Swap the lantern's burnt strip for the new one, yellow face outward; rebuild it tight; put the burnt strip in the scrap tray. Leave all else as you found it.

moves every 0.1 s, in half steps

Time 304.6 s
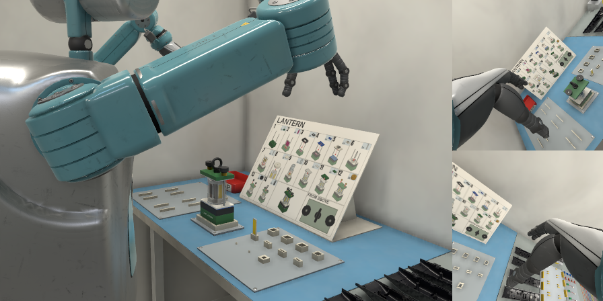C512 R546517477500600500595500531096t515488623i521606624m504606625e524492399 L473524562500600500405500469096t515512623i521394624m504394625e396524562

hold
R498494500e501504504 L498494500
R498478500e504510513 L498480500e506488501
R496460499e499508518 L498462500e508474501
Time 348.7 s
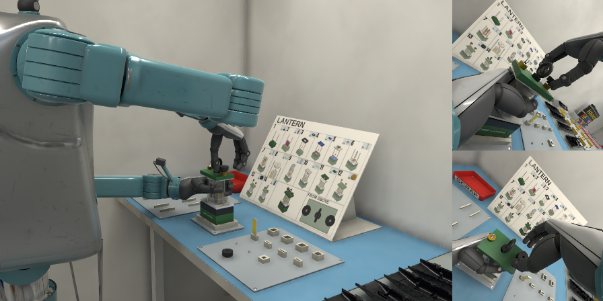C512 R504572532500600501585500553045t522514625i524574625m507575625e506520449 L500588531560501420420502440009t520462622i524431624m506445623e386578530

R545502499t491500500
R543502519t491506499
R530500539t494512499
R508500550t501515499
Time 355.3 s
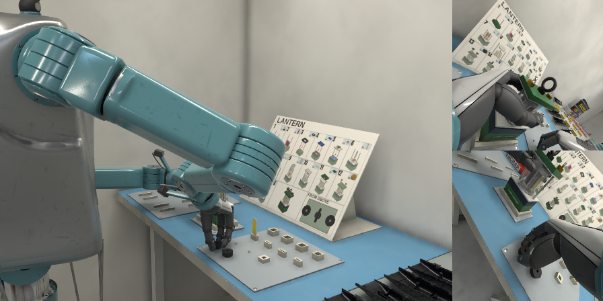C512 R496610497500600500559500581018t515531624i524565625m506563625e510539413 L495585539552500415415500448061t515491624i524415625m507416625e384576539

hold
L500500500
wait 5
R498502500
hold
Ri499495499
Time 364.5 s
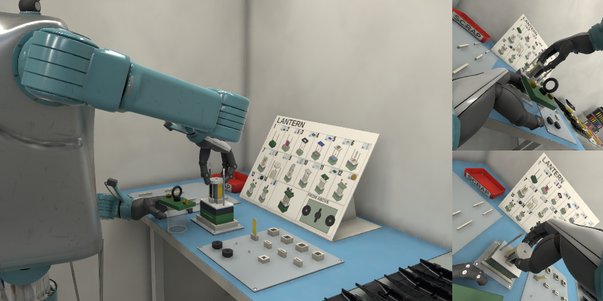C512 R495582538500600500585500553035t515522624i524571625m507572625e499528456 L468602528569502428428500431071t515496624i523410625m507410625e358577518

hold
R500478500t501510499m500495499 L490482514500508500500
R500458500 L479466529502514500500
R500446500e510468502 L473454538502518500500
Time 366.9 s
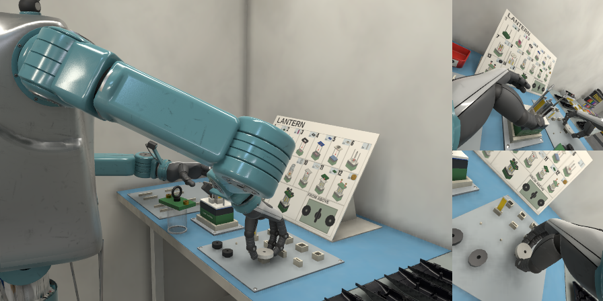C512 R523608480500600500585500553034t515521624i524570626m506571626e511535398 L487587551552517416415500447071t515497624i523410625m507410625e376570551

hold
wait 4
R500498500
hold
hold
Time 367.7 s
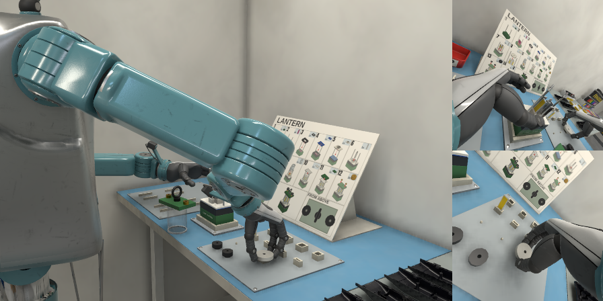C512 R523609480500600500585500553034t515521624i524570626m506571626e511535398 L487587551552517416415500447071t515497624i523410625m507410625e376570551

hold
Rt500504499i500497499m500498499
Rt499500500i500499500m500499500
Rt500499500i500501500m500501500
Rt500499500i500502500m500502500
Rt501498500i500503500m500503500
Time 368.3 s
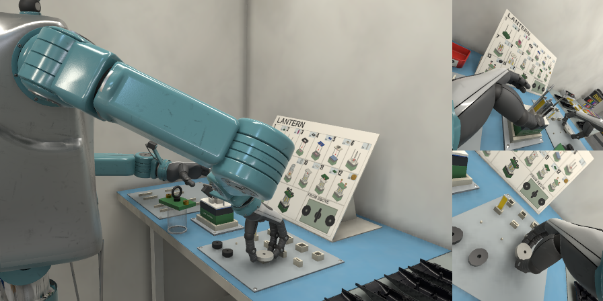C512 R523609480500600500585500553038t515519624i524571626m506572626e511535398 L487587551552517416415500447071t515497624i523410625m507410625e376570551

Rt500498500i500503500m500503500
Rt500495500i500507500m500506500
Rt500496500
hold
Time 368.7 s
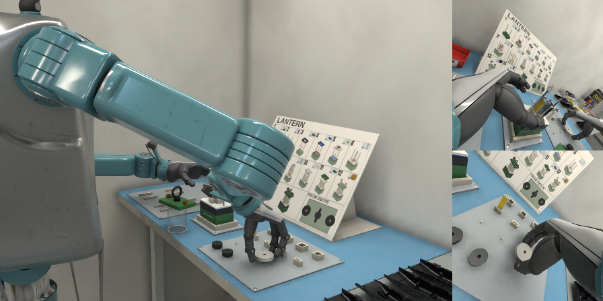C512 R523609480500600500585500553048t515515624i524578626m506578626e511535398 L487587551552517416415500447071t515497624i523410625m507410625e376570551

Ri500501500
R500488502
R500466502
R497452506500494498500e511472496
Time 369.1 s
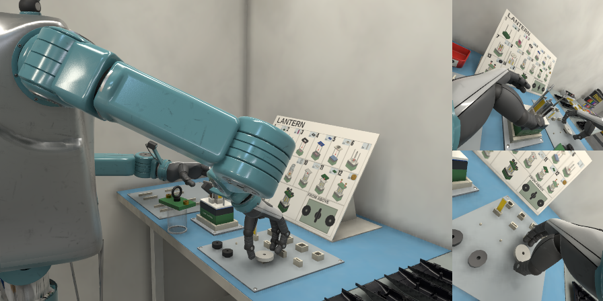C512 R523606480500600500585500553050t515514624i524579626m506579626e511534398 L487587551552517416415500447071t515497624i523410625m507410625e376570551

R490452511498484498500
R483456517499476496500
R476458522499468494500
R476464522499466494500
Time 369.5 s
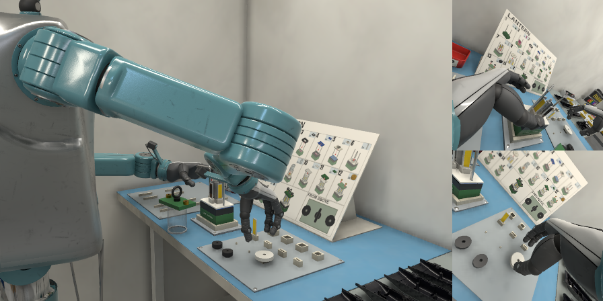C512 R520596484503600500575498566050t515514624i524579626m506579626e513529398 L487587551552517416415500447071t515497624i523410625m507410625e376570551

R480470521499470496500
R488480514498480498500
R493490507
hold
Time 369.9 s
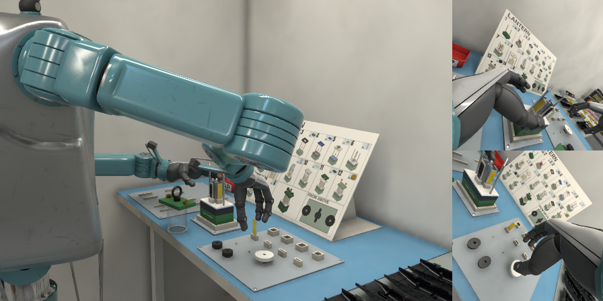C512 R517592487506600499564497577050t515514624i524579626m506579626e514526398 L487587551552517416415500447071t515497624i523410625m507410625e376570551

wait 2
Lt500501500i500499500m499501500
Lt500504500i498495500m499511498
Lt500509500i495489500m498534482
Lt500513499i493487499m499541463
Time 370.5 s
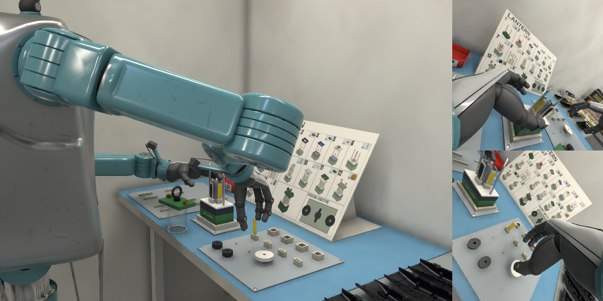C512 R517591487505600500564497576050t515514624i524579626m506579626e514526398 L487587551552517416415500447072t515499624i522407625m506417624e376570551

Lt500511498i494490498m501532454
Lt500507499
hold
Lm500501496
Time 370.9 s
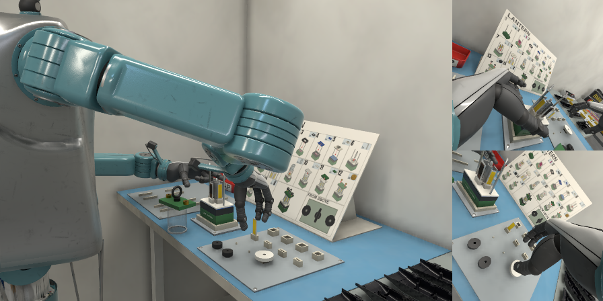C512 R517592487505600500564497576050t515514624i524579626m506579626e514526398 L487587551552517416415500447071t515512623i516396624m506457576e376570551

hold
Lm500500499
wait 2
Ri499501500
Rt500496501i498506501m500491496
Rt500486501i496516501m499474482
Rt500478500i494522499m500467462
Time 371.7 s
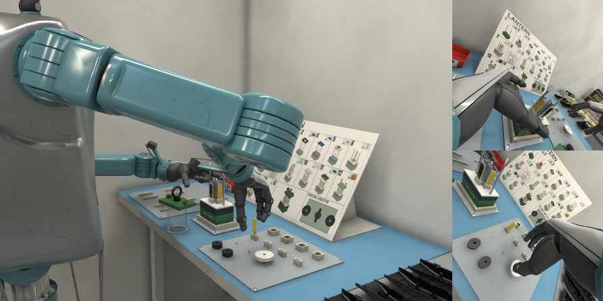C512 R517592487505600500564497576053t515509625i522586627m506568620e514526398 L487587551552517416415500447071t515512623i516397624m506457574e376570551

Rt500479498i493520497m500476457
Rt500486497m501490469
Rm501497488
Rm500500495
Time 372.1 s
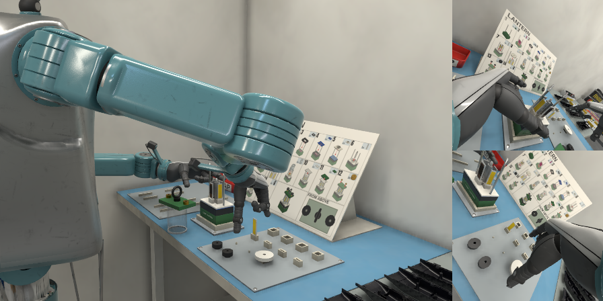C512 R517592487505600500564497576071t515489623i515606624m506543577e514526398 L487587551552517416415500447071t515512623i516397624m506457574e376570551

hold
hold
Rm500500499
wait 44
R492490511500490498500t500507502i500498501 L503502496506500503500t500494502i499503501
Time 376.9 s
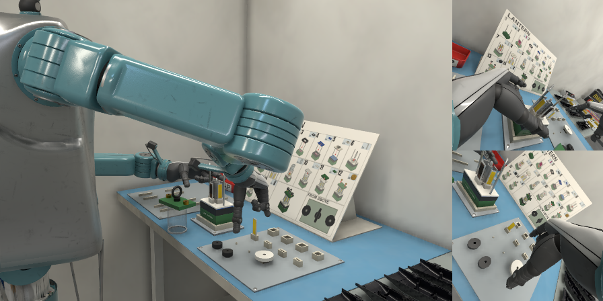C512 R517592487505600500564497576072t515487623i515606624m506544574e514526398 L487587551552517416415500447071t515512623i516397624m506457574e376570551

R484478524499478496500t500513502i500493502 L503506492511500506500t500488502i499509501
R476468533499470494500t500517502i500489502 L506506489515500509500t500485501i500513501e494486521
R474466536499466494500t500513500i500488500 L508508489515500509500t500489500i500511500e496484524
R473464538499464494500t500509500i500494499 L508508489517500509500t500492499i500509499
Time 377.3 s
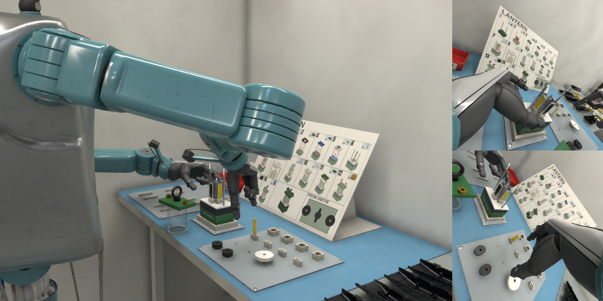C512 R512585494510600501545495589047t515505625i515591627m506544574e516523402 L488589549551529419415501447048t515497625i515411626m506457574e375568555

R473462540499462494500t500509499i500497498e511464530 L506510489517500509500t500490500i500510500
R473462540499462494500t500513500i500494499e509464532 L508506487517502509500t500488500i500511500
R473462538497464493500t500512500i500489500 L508508487517502509500t500488500i500512500
R473464538497464493500t500510500i500488500 L508508487517500507500t500490500i500510500
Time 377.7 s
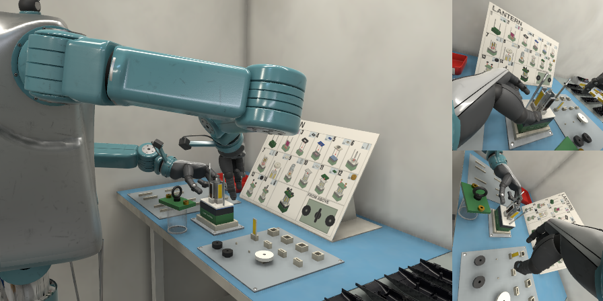C512 R507578501514599502523495597033t515516625i515584625m506544574e517516408 L490591547548541422414502448031t515485625i515423626m506457574e376565559

R473464538499464494500t501508500i500488500 L506508489517500507500t500492500i500506500
R473462538499464494500t500508500i500488500 L506506489515500509500t500500499i500503500
R473462538499464494500t500498500i500497500 L506506489513500508500t501495499i501508499m500500498
R474466536499462494500t500503499i500494499m500500499 L505504493510500504500t500501500i500501500m500499500
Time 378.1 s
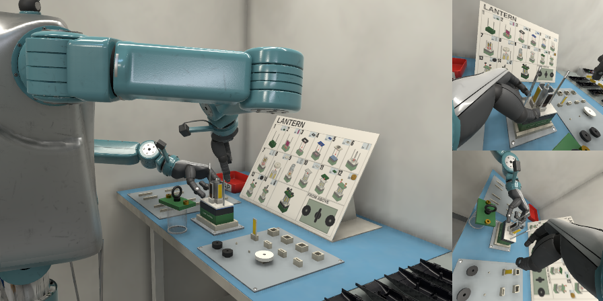C512 R501569510518598506493496600020t515523625i515572626m506544574e518510415 L491593544545552428414503448019t515479624i516432625m506457573e377562562

R476470537499464494500t500501500i500497500m501500500 Lt500495500i500504499m500499500
R475474539499464494500t500502500i500498500 Lt500500501i500497500m500500501
R474478544499466496500t501506499i501494499m500500499e495470546
R473486552499470496500t500501500i500498500m499500501 Lt500501500e501494508
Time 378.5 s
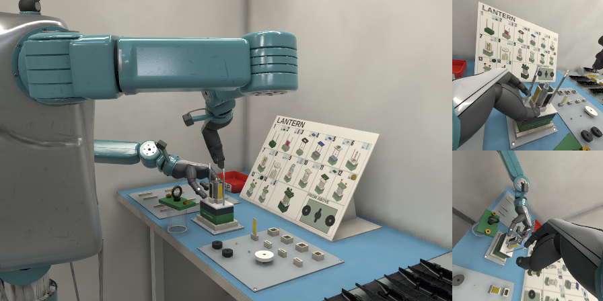C512 R497564517520597509471497596015t515526624i516568625m507544574e517504423 L491593544545553428414503448019t515478625i516430625m506456574e377562562

R472492560499474496500t500502500i500498500m499500500
R472498562499474496500t500506499i500494499m500500498
R474504559499474496500t500501500i500499500m500500501
R482518546501478496500t500505499i500495499m500500499
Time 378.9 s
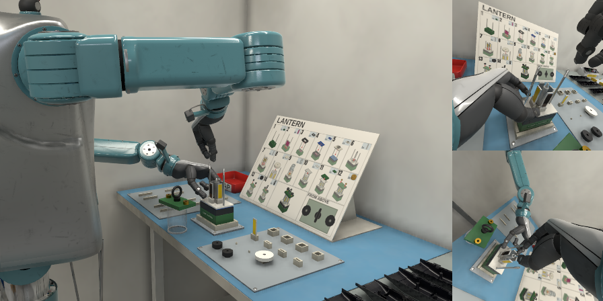C512 R491564530521597512453499588008t516531624i516563625m506543573e514503437 L491593544545553428414503448020t515478624i516429625m506457574e377562563

R489532533501486496500t499497501i499503501m500500502
R495540517500494498500
R499542506t500496501
R502546500
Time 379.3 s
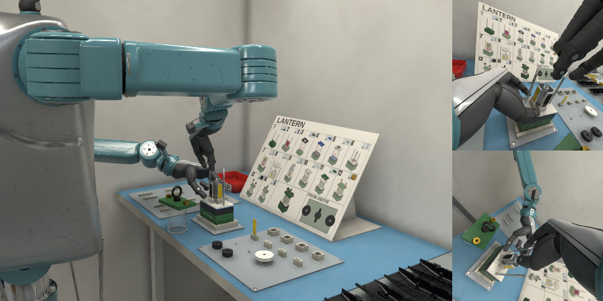C512 R489572535522597513447500585012t515528625i515566626m506543574e512508442 L491593544545553428414503448020t515478624i516429625m506457574e377562563

R504542501e497518504
R502526500
hold
hold
R500500500
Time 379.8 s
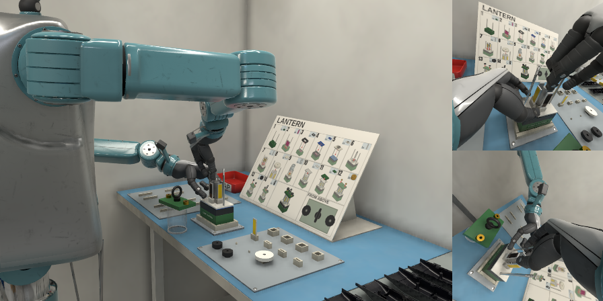C512 R490577535522597514447500585013t515527625i515566626m506543574e511511442 L491593544545553428414503448020t515478624i516429625m506457574e377562563

hold
R502504502 L500504498
R504514503500502500500 L503508494
R506522503 L503514492
R506524503500504500500 L503516492
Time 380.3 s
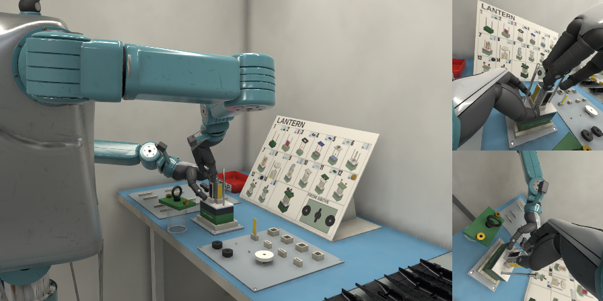C512 R491580535522597513448500585013t515527625i515566626m506543574e511512443 L492595543545553428414503448020t515478624i516429625m506457574e378562562

R505524505 L503516496
R505524505500504500500 L500516498
R504518503 L498520498i499499500
R504510503 L498526498
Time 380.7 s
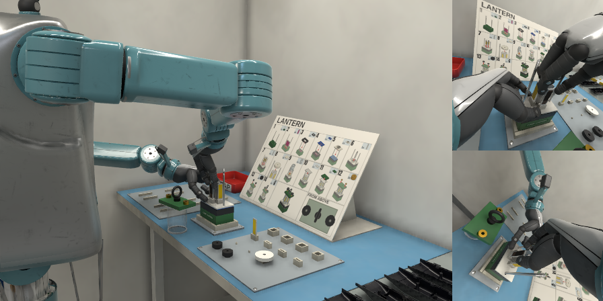C512 R491584536522597513450500587013t515527625i515566626m506543574e510515444 L492596543546552428415504448020t517479624i517430625m506457574e378563562

L498528498t497499500
hold
R502500500 Lt497493499i499503500m500500499
Lt497488498i499508499m500500497
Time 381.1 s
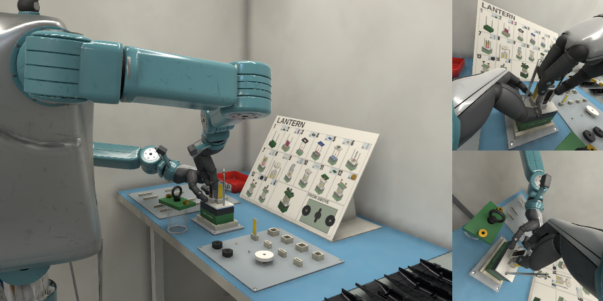C512 R491584536522597513450500587013t515527625i515566626m506543574e510516444 L492596543547552428415505448021t519479624i517431625m506457574e378563561

Lt497485497i499510498
Lm500500497
Lt497487497i499508498m500500497
R506502503 Lt497489498i499505499m500500497
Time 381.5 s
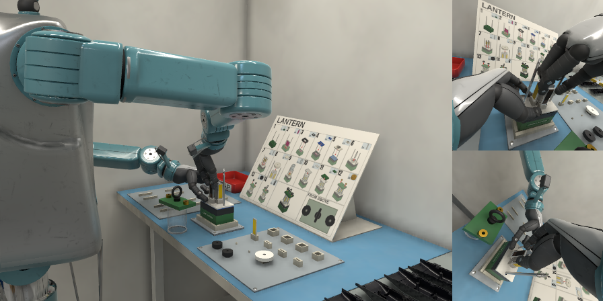C512 R491584536522597513450500587013t515527625i515566626m506543574e510516444 L492596543547552428415505448019t519479624i518433625m506456570e378563561

Lt497491498i499503499m500500497
Lt497492499i498502500m500500497
Lt497493499m500500497
Lt497491498i498504499m500500497
Li498503499
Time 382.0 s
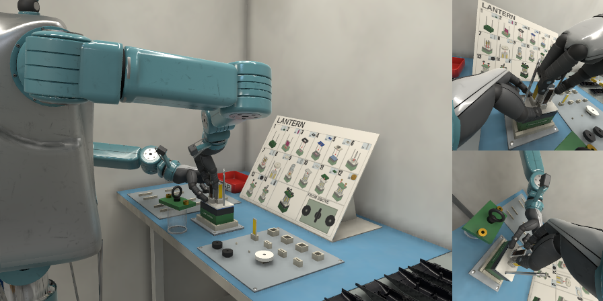C512 R492584536523597513450500587013t515527625i515566626m506543574e510516444 L492596543547552428415505448019t519479624i518433625m506456565e378563561

Lt497494499i498500500m500499499
Lt497493499i498501500m500499500
R504502501 Lt497489498i499505499
Lt497488498i499506499m500500499
hold
Lt497489498
Li499504499m500499499
Lt497491498i498503499
Rt500506500i500494500 Lt497493499i498501500
Lm500500501
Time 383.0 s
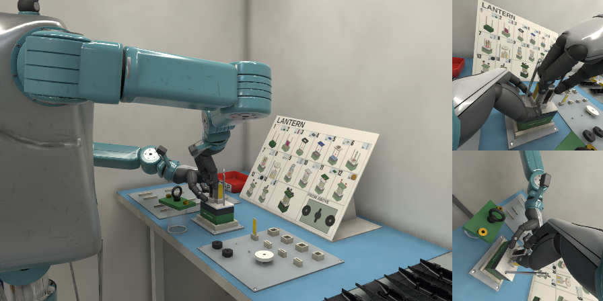C512 R492584536523597513450500587009t515530625i515564626m506543574e510516444 L492596543547552428415505448020t519479624i518433625m506455563e378563561

Rt500506500i501494500 Lt497489498i499505499
Rt500505500i501494500
Rt500505500i501494500 Lt497490498i498504499
Rt500506498i501493498m500500499 Lm500500499
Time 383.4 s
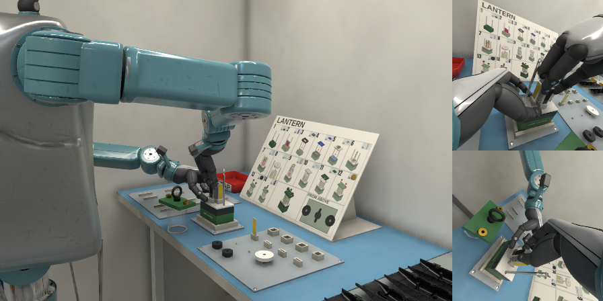C512 R492584536523597513450500587003t515534625i516559627m506543574e510516444 L492596543547552428415505448020t519479624i518433625m506455564e378563561

Rt502518493i503482492m500500497
Rt503529486i505471485
Rt504532484i506469483m500500497
Rt504532485i506469484m500500497
Ri506469483m500500497
Rm500500497
Rm500500497
R504500503
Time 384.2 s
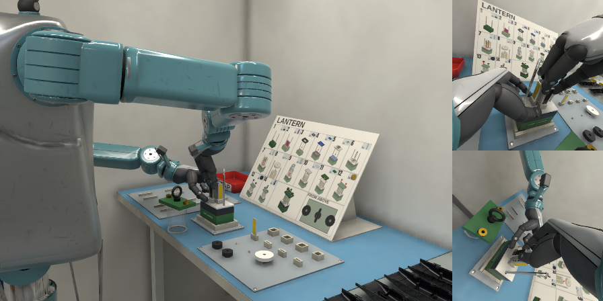C512 R492584536522597513450500587000t515535624i516558625m506544568e510516444 L492596543547552428415505448020t519479624i518433625m506455563e378563561

R504496503i506469484m500500497
R502492502
R502488500m500500497
R502486502
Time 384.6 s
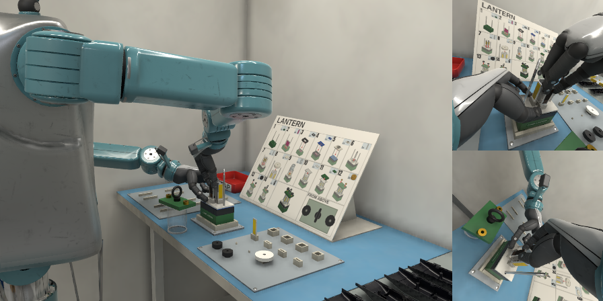C512 R492584536522597513450500587000t515535624i516558625m506544565e510515443 L493596543547552428415505448020t519479624i518433625m506455563e378563561

R502488502 Lt497489498i499505499
Rm500501498
R502492500
hold
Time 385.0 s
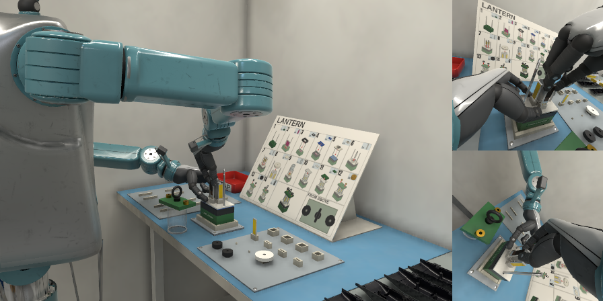C512 R492582536522597513450500587001t515535624i516558625m506544563e510514443 L493596543547552428415505448020t519479624i518433625m506455563e378563561

hold
R502492500t504527488i505474487
R500484500t503523491i504477490
R491474490t503520492i504480491 L497524495501502506500
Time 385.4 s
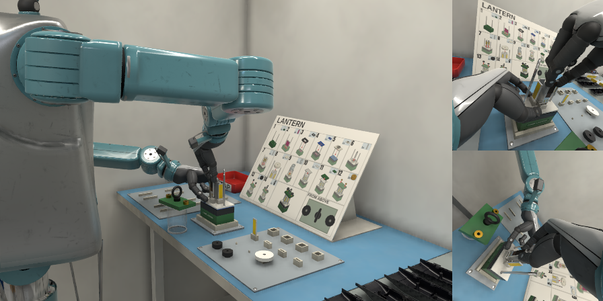C512 R492580536523597513450500587001t515535624i516558625m506545562e511513443 L493596543547552428415505448020t519479624i518433625m506455563e378563561

R483472481t502518494i503482493
R481472470t502517494i500483493e512472478
R486476459t502512496i496488495
R509486443
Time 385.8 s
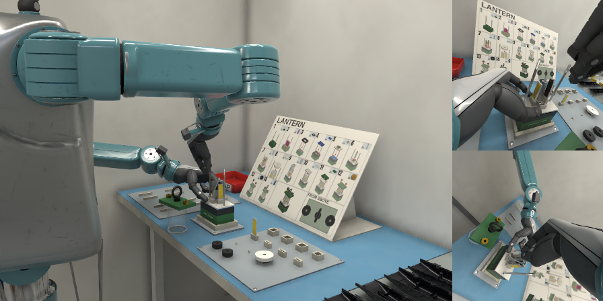C512 R488574531523597513450500587000t513542622i517550623m506545562e513508438 L492596543546552428414505448020t519479624i518433625m506455563e378563561

R534498431t503496502i499505502m500499512
R532504453t503499502i499502502
R515504482t503500502
Rt501503501i500498501
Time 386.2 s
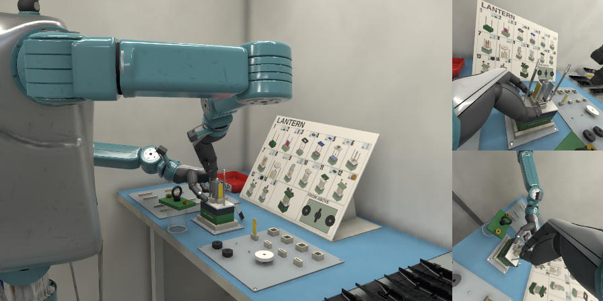C512 R493573520522597513450500587000t514540624i516554625m506544573e516508428 L492596543546552428415505448020t519478624i518432625m506455563e378563561

R502502502t501501500i500498500
Rt501508497i501491497m500500499 L502502500500500500500
Rt502514495i503484494m500500497
Rt501510498i501493498
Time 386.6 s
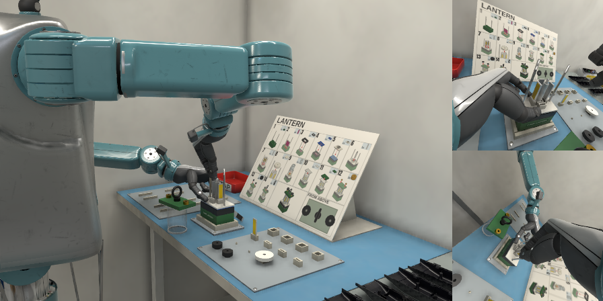C512 R493573520522597513450500587000t514540625i517549625m506544573e516508428 L493596543547551428414505449020t518478624i517432625m506455563e378563561

Rt501506499i501499500m500500497
Rt501503499i500503501m500500499 L502504502
Rt501504499i500500499m500500501 Lt498492499i500503500
Rt501505498i500497499 Lt498494499i499501500
Rt500505498i500498499m500499500 Lt498496499i499500500m500501502
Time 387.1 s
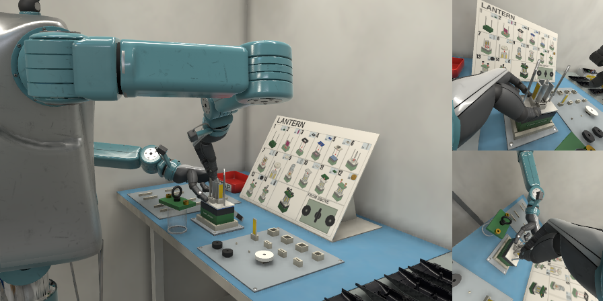C512 R493573520522597513450500587000t514540625i517551625m506544571e516507428 L493596543546551428414505449020t518478624i516433625m506455563e378563561

Rt500502499i500501500m500500501 Li499499500m500501503
Rt500503499 Lt498497500i499498500m500501504
Rt501502499m500500502 Lm500500504
Rt501503499 Lt498498500i499497500m500500503
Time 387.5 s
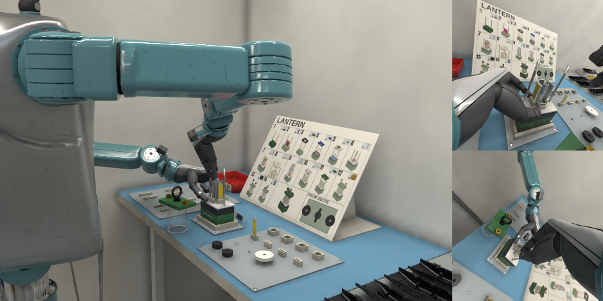C512 R493573520522597513450500587000t514539625i517550625m506544573e516507428 L493596543546551428414505449019t517479625i516432625m506456567e378563561

Lm500500503
Ri500501500
Lm500500502
Lm500500502
Lt498497499
Ri500502500 Li500499500m500501500
Lt498496499i500500501m500500499
Lt498493499i500503500m500500497
Lt498488498i500507499m500500497
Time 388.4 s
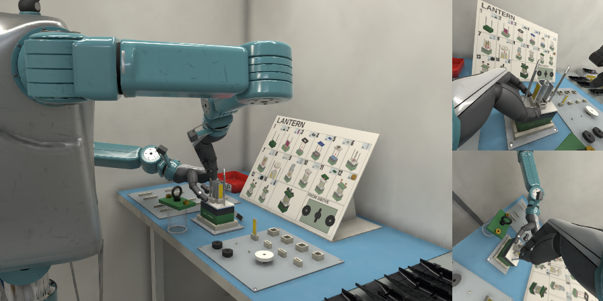C512 R493573520522597513450500587000t514539625i518550625m506543573e516507428 L493596543547551428414505448020t517479624i516432625m506456570e378563561

Lt498490498i500505498m500500497
Lt498493499i500502500m500500497
Lt498494499i500501500
Lt498496499i500499500m500499499
Li499498500m500500501
Lt498497499m500500502
Rt500503499 Li499497501m500500503
Ri500502500 Lt498498500
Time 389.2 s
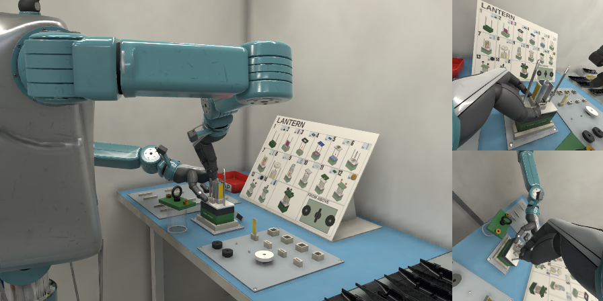C512 R493573520522597513450500587000t514539625i518550625m506543573e516507428 L493596543546551428414505449019t517479624i516433625m507456568e378563561

Lm500500502
Lm500500502
hold
Lm500500502
Li499497500
Lt498498500
hold
hold
hold
hold
hold
Lm500500501
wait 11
Ri500503500
hold
hold
hold
Ri500502500
Rm500500499
hold
hold
hold
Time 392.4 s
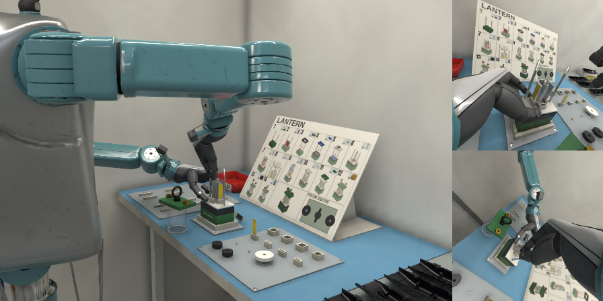C512 R493573520522597513450500587000t514539625i518550625m506543572e516507428 L493596543546551428414505449020t517479625i516431625m507456572e378563561

hold
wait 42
R517500485 L497492506502502500500t498497499i500499500
R533502469t500498499i499507501m500500501 L491476515506506501500t498493498i500503499m500500499
R547510461t500490500i499515502 L484466534512514498500t499488497i501509498m500500497
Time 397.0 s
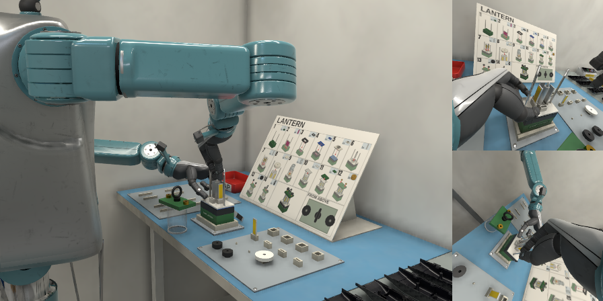C512 R497573516522597513450500587000t514538624i518551626m506543573e517507424 L491593545544554428413506451015t516475623i516432624m507456572e378562563

R555520462500498500500t500486500i498519501m500500502 L478466549521524497500t500488498i501511498
R560526467500496500500i498516500 L481470556523528498500t499504501i499496501m499500500
R540520480i499508498 L490480535514518498500t500503502i499497502m500500505
R515508492t501498500 Lt500505502i499496502
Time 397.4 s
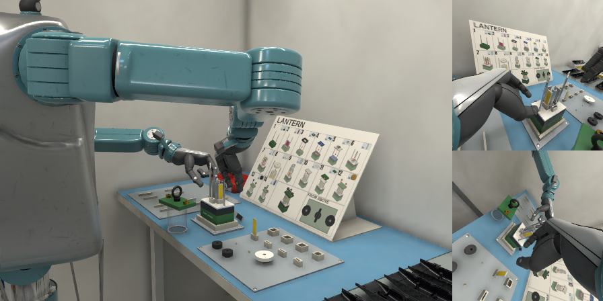C512 R507578511522597513449500586016t514525624i516568626m506543574e518510417 L488588554535562429407513466012t515472624i515433625m506457573e378557568

Rt501500500 Lt500496499i500505499m500500501
Rt501501500i499500500 L500500500500500500500t500498500i500502500m500500501
Ri499500500 Lt500497500i500503500
Lt500502501i500498501
L500500500t500499500i500501500
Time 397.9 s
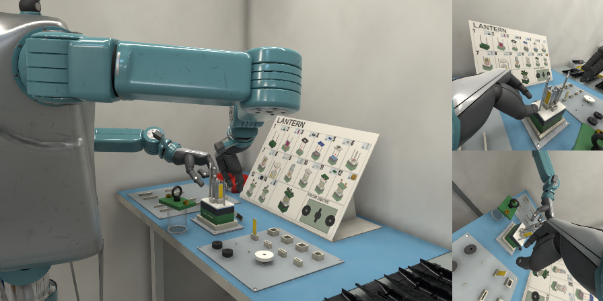C512 R507578511522597513449500586015t515526624i515568626m506543574e518510417 L488588554535562429407513466009t515470624i516436625m507457574e378557568

L506498503504506499500t500501500
Rt500501500 L515496505511514496500t500497499i500504499
L527494508517522495500t501493498i501508498m500500497
L533492511521526493500t501488497i502512497
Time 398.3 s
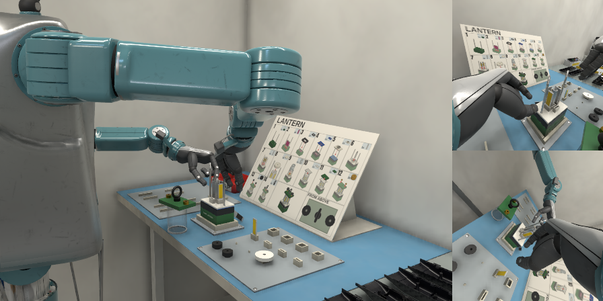C512 R507577511522597513449500586015t515526624i515568626m506543574e518510417 L491588555530566431405517475005t516468623i516440625m507457574e383556568

L535490512523528494500m500500497
L533490509523530494500t499506502i499493502m500500502
L533490509525530494500
L533492509526528492500i498491502
